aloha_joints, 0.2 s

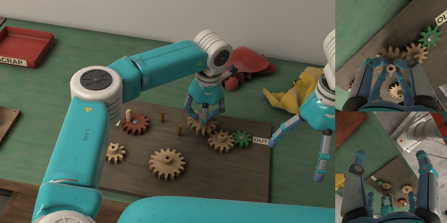R joints 100 51 -60 119 114 -99 3, 331 -120 244, 0 0 -100, 0 100 0, 126, tips 0 -73 123, 72 0 123, 0 72 123, -72 0 123. L joints 88 24 -74 61 -91 87 -37, 556 69 72, 1 -1 -100, -3 -100 1, 17, tips 0 15 122, 16 0 122, 0 -15 122, -15 0 121. Torso joints 428. Camera -208 138 843, 71 2 -71, 7 -100 4
[1.544, 0.423, -1.298, 1.072, -1.580, 1.521, -0.649, 0.14, 0.000, 0.015, 0.122, 0.016, 0.000, 0.122, 0.000, -0.015, 0.122, -0.015, 0.000, 0.121, 1.740, 0.889, -1.045, 2.071, 1.985, -1.725, 0.047, 1.00, 0.000, -0.073, 0.123, 0.072, 0.000, 0.123, 0.000, 0.072, 0.123, -0.072, 0.000, 0.123, 0.428]

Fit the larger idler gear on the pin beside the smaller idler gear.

[1.537, 0.419, -1.301, 1.065, -1.584, 1.513, -0.654, 0.02, 0.000, 0.008, 0.119, 0.005, 0.000, 0.117, 0.000, -0.006, 0.117, -0.005, 0.000, 0.116, 1.740, 0.889, -1.045, 2.071, 1.985, -1.725, 0.047, 1.00, 0.000, -0.073, 0.123, 0.072, 0.000, 0.123, 0.000, 0.072, 0.123, -0.072, 0.000, 0.123, 0.428]
